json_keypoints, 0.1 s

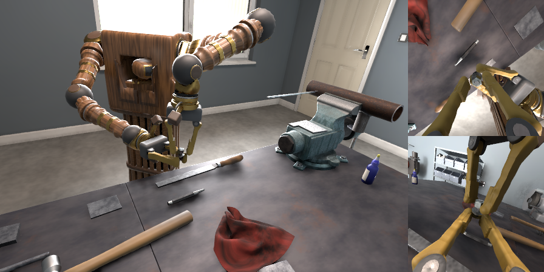R 485 324 99, 40 92 2, 92 -40 2, 15. L 484 331 135, 6 -3 -100, 33 -94 5, 27. Camera 1008 524 457, -87 -22 -45, -27 96 6
{"right": {"points": [437.7, 213.9, 95.8, 469.4, 330.9, 98.2, 501.3, 317.1, 98.9]}, "left": {"points": [477.4, 335.0, 255.1, 492.2, 309.5, 136.5, 476.7, 353.5, 134.3]}}

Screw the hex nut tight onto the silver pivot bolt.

{"right": {"points": [437.8, 214.1, 95.3, 476.3, 328.1, 97.9, 494.6, 320.2, 98.3]}, "left": {"points": [477.7, 335.0, 255.2, 504.2, 318.7, 136.9, 465.6, 344.7, 133.9]}}
